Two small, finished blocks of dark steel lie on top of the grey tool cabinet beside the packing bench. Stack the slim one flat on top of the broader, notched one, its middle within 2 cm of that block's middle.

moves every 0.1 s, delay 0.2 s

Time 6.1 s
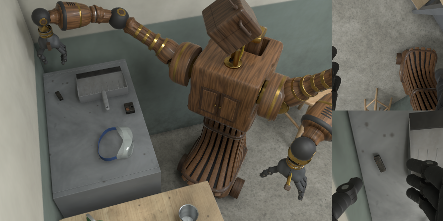C551 R374768544500600501594500533056t500459645i523532647m500532647r477532647e449732579 L612783394500600500413500548126t500576645i523426647m500426647r477426647e664698457

R505504487499486500500t500509498i500494499m500494499r500494499 L501499501
R504503491499487500500t500502499i500499500m500499500r500499500
R501502495500492500500t500509498i500497499m500497499r500497499 L499500500
R500501498500497500500t500501500i500503500m500503500r500503500
R500500500
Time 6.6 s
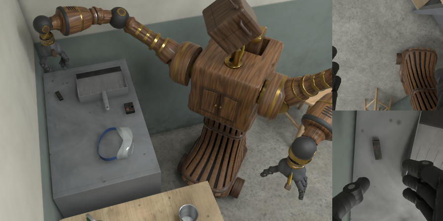C551 R376770536500600500584500555044t500467644i523528646m500528646r477528646e449731578 L612783395500600500412500548126t500576645i523426647m500426647r477426647e664698458

L501499500
hold
hold
R497508498t500504500i500496500m500496500r500496500
R494518496
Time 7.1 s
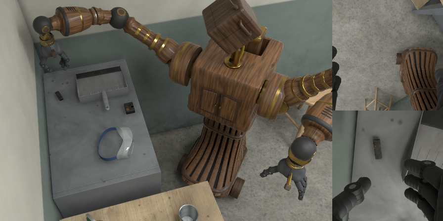C551 R376771536500600500584500555045t500468644i523531646m500531646r477531646e449731578 L612783395500600500413500548126t500576645i523426647m500426647r477426647e664698457

R492530495
R490540494t500504500i500496500m500496500r500496500
R490547494t500502500i500499500m500499500r500499500
R491550495t500508498i500496499m500496499r500496499
R494550496t500501500i500500501m500500501r500500501
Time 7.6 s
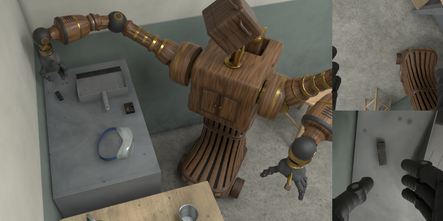C551 R372788533500600500584499555036t500472644i523526646m500526646r477526646e445739577 L612783395500600500412500548126t500576645i523426647m500426647r477426647e665698457

R497547498t500507499i500497500m500497500r500497500
R498538499t500499501i500500501m500500501r500500501
R499528500t500503500i500498500m500498500r500498500
R500519500t500497501i500500501m500500501r500500501 L500500500
R501512500i500500501m500500501r500500501
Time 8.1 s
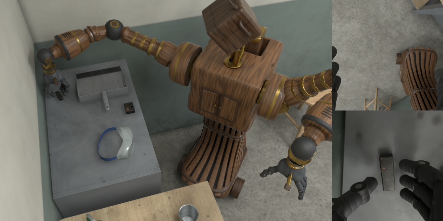C551 R370812532500600500583500555030t500477644i523524647m500524647r477524647e442750579 L612783395500600500412500548126t500576645i523426647m500426647r477426647e665698457

R501505501i500501500m500501500r500501500
Ri500502500m500502500
L499499500
Ri500503501m500503501r500504501
Ri500503501m500503501
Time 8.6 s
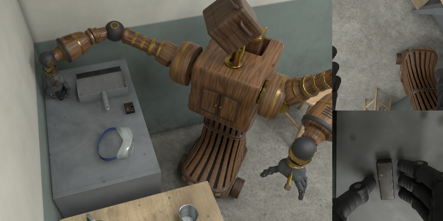C551 R370814533500600500584500555029t500475644i523523646m500522646r477522646e442751580 L612783395500600500413500548126t500576645i523426647m500426647r477426647e665698457

Rt500503501i500498501m500498501r500498501
R499502499i500496501m500497501r500497501
R500499499t500504500m500496500r500496500
R499499500t500505500i500495500m500495500r500495500
R499499501t500505500i500494500m500494500r500495500
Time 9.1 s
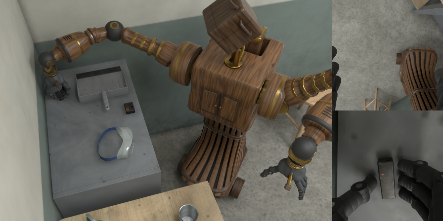C551 R370813532500600500583500555026t500478645i523521647m500521647r477521647e442751579 L612783395500600500412500548126t500576645i523426647m500426647r477426647e665698457

Rt500505500i500494500r500495500
Rt500505500i500494500m500495500r500495500
Rt500500499i500499500m500499500r500498500
Rt500506498i500496499m500496499r500497499
Rt500513495i500494497m500494497r500494497
R501498500t500518493i500491496m500491497r500492497
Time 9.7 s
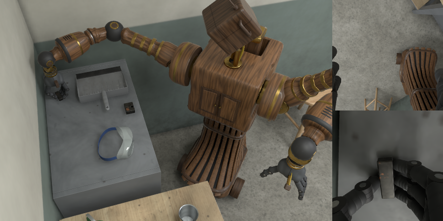C551 R370813532500600500584500555018t500481645i523516647m500516647r477516647e442751579 L612783395500600500412500548126t500576645i523426647m500426647r477426647e665698457

R502492500m500492497
R505484498i500491497m500491497r500492497
R512473493
R519464489
R525459486
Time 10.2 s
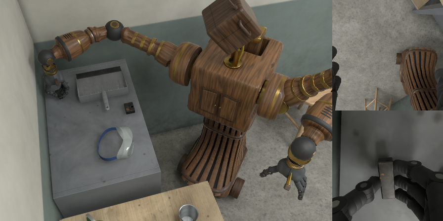C551 R372807531500600500584500555015t500483645i523515647m500515647r477515647e443749580 L612783395500600500413500548126t500576645i523426647m500426647r477426647e665698457

R529458484
R530458483
R531459483
R535462483
R539467483
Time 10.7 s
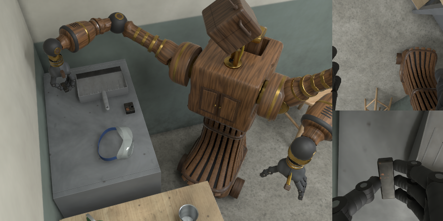C551 R388784522500600500584500555015t500483645i523515647m500515647r477515646e448738582 L612783395500600500412500548126t500576645i523426647m500426647r477426647e665698457

R545477484
R549487486
R551494487
R552498488
R554500490
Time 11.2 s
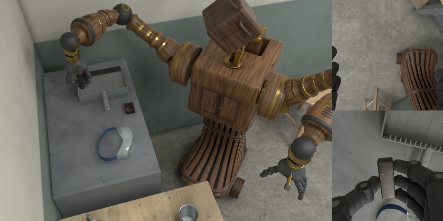C551 R412774513499600501584500555015t500483645i523515647m500515647r477515646e453732587 L612783395500600500413500548126t500576645i523426647m500426647r477426647e664698457

R555500493 L501500501
R555499496
R553500499 L499500499
R552501502
R549500504
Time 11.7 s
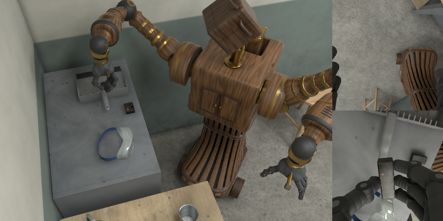C551 R442773510499600501584501555015t500483645i523515647m500515647r477515646e458730593 L612783395500600500413500548126t500576645i523426647m500426647r477426647e664698458

R539499504
R527499502
R513500500
R504500499
L499499500
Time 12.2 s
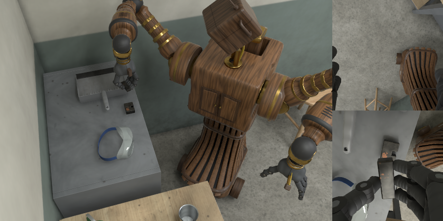C551 R460774511499600501584500555015t500483645i523515647m500515647r477515646e465724596 L612783395500600500413500548126t500576645i523426647m500426647r477426647e665698457

hold
hold
hold
R500499501
hold
hold
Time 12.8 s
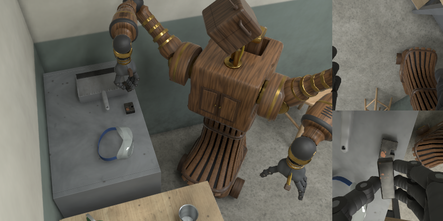C551 R460774511500600500584500555015t500483645i523515647m500515647r477515646e465724596 L612783395500600500413500548126t500576645i523426647m500426647r477426647e664698457

R501499500
hold
hold
R500501500 L500502500
R500506500e500508500 L500507500e500507500
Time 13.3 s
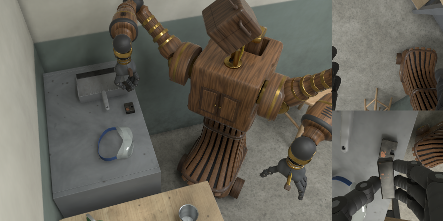C551 R460773511500600500584500555015t500483645i523515647m500515647r477515646e465723596 L612783395500600500412500548126t500576645i523426647m500426647r477426647e665698457

R500513500e501515500 L500514500e500515501
R500520500e499521500 L500520500e500520500
R500524501e494528500 L501524501e501522498
R500524501e495527500 L501524501e502522498
R500521499e500520500 L500521500e501521500
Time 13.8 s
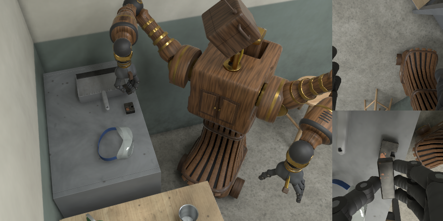C551 R460781511500600500584500555015t500483645i523515647m500515647r477515646e464733597 L612791395500600500413500549126t500576645i523426647m500426647r477426647e665706457

R500518499e503516500 L501519500e500520501
R501518500e503516500 L501519500e500520501
R501519500e501519500 L501519500e500521500
R500520500e500521500 L500520500e500520500
R499519501e499522501 L499520500e500520500
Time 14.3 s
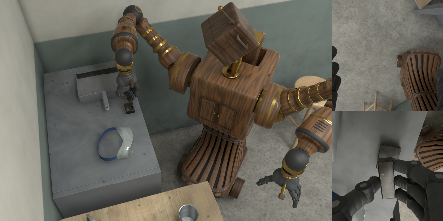C551 R460793511500600500583500555015t500483645i523515647m500515647r477515646e464744596 L612803395500600500412500548126t500576645i523426647m500426647r477426647e665717456

R500518501e500522501 L499519501e499519501
R501516501e503517501 L500516501e499518502
R501511501e507509500 L501511500e499516503
Re506503500
L500500500
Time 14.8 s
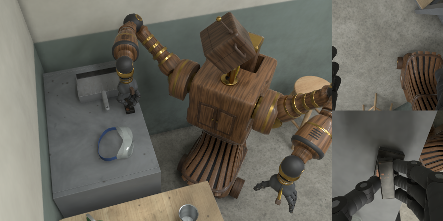C551 R460803511500600500583500555015t500483645i523515647m500515647r477515646e465754596 L612813395500600500412500548126t500576645i523426647m500426647r477426647e665728457

hold
hold
hold
R500505502
R500510503
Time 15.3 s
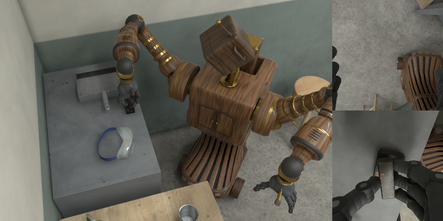C551 R460803511500600500584500555015t500483645i523515647m500515647r477515646e465754596 L612813395500600500413500548126t500576645i523426647m500426647r477426647e664728457

R499510502
R500508501
hold
hold
R500500500
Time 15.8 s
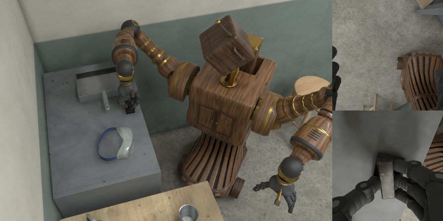C551 R460808512500600500583500555015t500483645i523515647m500515647r477515646e459763597 L612813395500600500413500548126t500576645i523426647m500426647r477426647e664728457

hold
hold
hold
hold
R499500500
hold
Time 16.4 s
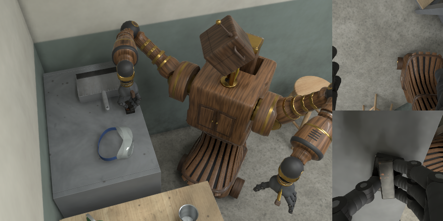C551 R460808512500600500584500555015t500483645i523515647m500515647r477515646e459763597 L612813395500600500412500548126t500576645i523426647m500426647r477426647e664728457

hold
R501500501
hold
R500501500t500508497i500495499m500496499r500496499 L500500500
R499500500t500501500i500499500m500499500r500499500 L499500499
